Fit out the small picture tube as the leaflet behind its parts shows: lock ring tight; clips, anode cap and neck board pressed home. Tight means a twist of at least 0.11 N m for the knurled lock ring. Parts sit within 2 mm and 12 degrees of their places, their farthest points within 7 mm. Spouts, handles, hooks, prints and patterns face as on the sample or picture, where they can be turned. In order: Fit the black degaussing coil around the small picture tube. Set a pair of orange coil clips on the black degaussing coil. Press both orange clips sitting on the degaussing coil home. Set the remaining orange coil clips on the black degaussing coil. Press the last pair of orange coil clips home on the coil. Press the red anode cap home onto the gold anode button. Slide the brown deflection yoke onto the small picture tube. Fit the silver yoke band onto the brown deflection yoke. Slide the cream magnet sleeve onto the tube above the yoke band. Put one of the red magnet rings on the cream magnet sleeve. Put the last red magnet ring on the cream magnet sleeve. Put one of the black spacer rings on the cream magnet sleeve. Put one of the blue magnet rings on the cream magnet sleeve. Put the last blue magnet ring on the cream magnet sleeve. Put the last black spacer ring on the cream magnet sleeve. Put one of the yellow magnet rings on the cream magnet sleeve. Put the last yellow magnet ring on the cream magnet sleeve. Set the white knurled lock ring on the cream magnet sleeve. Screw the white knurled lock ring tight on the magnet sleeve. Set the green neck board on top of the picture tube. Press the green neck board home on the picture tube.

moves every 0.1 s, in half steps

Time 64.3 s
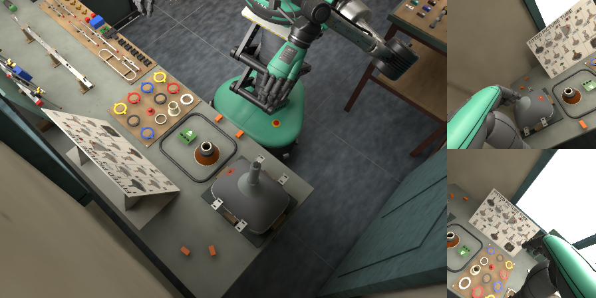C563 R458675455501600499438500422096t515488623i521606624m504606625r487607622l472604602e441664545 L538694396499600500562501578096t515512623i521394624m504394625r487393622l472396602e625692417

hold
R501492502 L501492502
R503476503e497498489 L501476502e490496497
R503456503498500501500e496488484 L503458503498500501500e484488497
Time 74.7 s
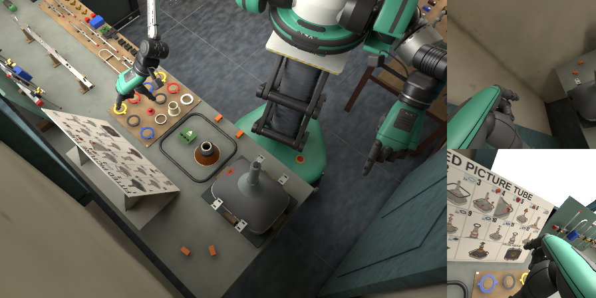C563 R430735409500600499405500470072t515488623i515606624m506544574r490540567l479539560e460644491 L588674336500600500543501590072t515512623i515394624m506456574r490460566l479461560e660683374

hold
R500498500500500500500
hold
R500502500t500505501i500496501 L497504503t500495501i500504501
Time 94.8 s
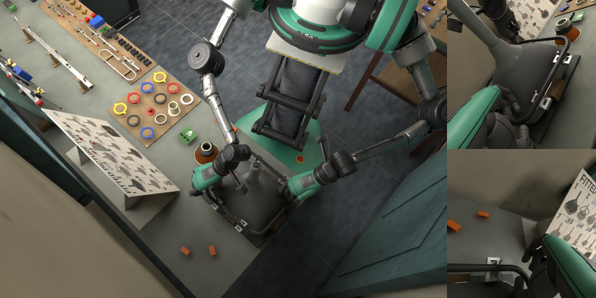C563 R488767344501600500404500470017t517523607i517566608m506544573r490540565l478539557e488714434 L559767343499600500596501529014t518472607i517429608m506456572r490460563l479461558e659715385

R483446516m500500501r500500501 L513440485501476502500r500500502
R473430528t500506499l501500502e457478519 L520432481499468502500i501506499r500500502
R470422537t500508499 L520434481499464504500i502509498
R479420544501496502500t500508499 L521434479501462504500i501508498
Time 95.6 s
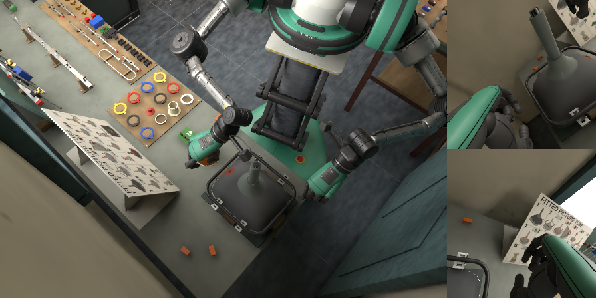C563 R488740359493600502408494461012t517528606i517566608m506543574r490540566l479539559e475708442 L567740335493600498571506570012t518472607i517434608m506456574r490460566l479461559e666706385

R586478533509472519500 L529432471499464504500
R585490531509472519500e514488481 L530430469499464504500
R580494527510474517500e507464475 L530430467501464504500
R570496524508474517500e502448471 L531428465501462504500
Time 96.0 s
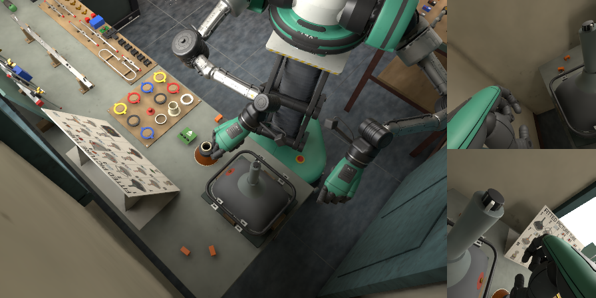C563 R505737365479598505419485443012t517528606i517566608m506543574r490540566l479539559e477704438 L573726328490599496551508586012t518472607i517434608m506456574r490460566l479461559e667702383

R562498524510474517500e504446470 L533428464501462504500
R553500524510474517500e507456475 L534424462499462504500
R548502522510474517500e511466478 L535420458499464504500
R542508520510472517500e511478482 L537418457499464502500
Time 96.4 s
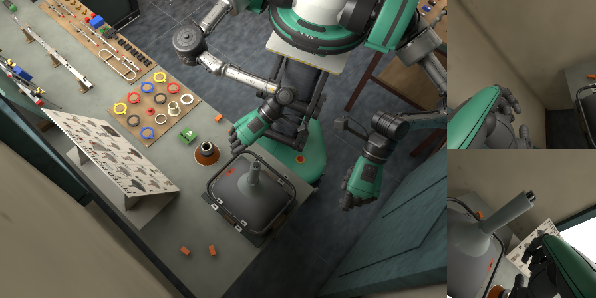C563 R516737370465594505433480428012t517528606i517566608m506543574r490540566l479539559e478695433 L580710320488599493525510596012t518472607i517434608m506456574r490460566l479461559e664698380

R536508519510472517500e510486486 L538416455501464502500
R532508518508474517500e512490489 L533424458501468504500
R529508517508474517500 L529436465499472504500
R523506513507478512500 L522454475499480502500
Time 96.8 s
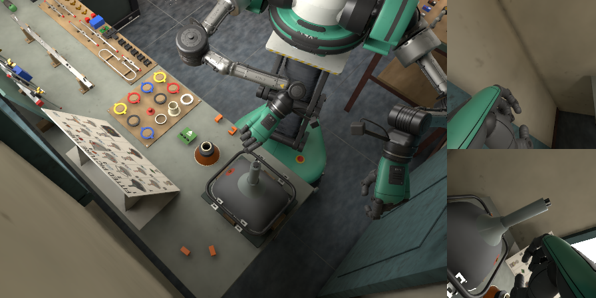C563 R522738373453588503451477416012t517528606i517566608m506543574r490540566l479539559e480693430 L587695312486599491502509600012t518472607i517434608m506456574r490460566l479461559e659694376

R518504509505484510500 L513470483500488500500
R509502505 L505484491500494500500
hold
hold
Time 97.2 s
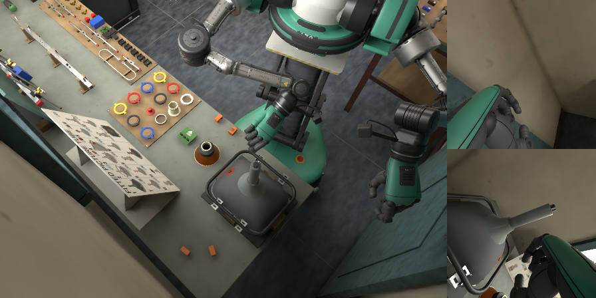C563 R524739374449586502459477412012t517528606i517566608m506543574r490540566l479539559e481692430 L589691309486599490496509600012t518472607i517434608m506456574r490460566l479461559e657692374

R499500502
L501500502
hold
Rt500499501i500501502
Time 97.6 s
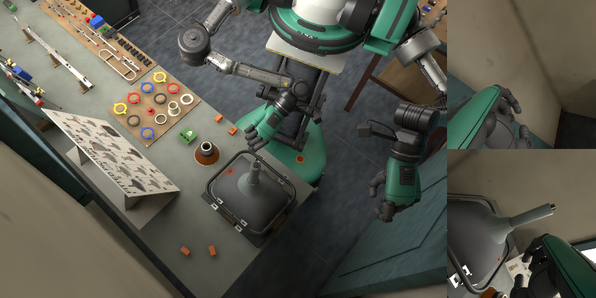C563 R524739374449586502458477412012t517528606i517566608m506543574r490540566l479539559e481692430 L589691309486599490496509599012t518472607i517434608m506456574r490460566l479461559e657692374

Rt500494508i498508510
Rt500480517i497523517
Rt499467516i498532513
Rt500467508i500526505
